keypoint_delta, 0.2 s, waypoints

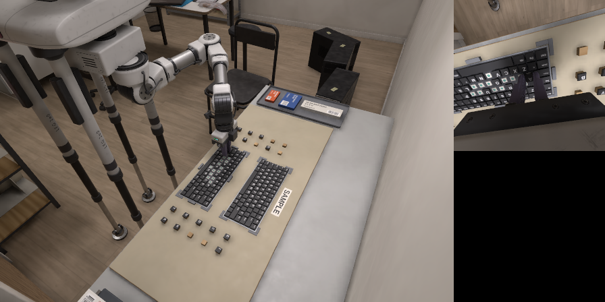R -41 770 767, 0 100 0, 51 0 86, 17. Base. Camera 807, -4 71 70, 100 5 0

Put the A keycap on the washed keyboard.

R500505500502501504498501496
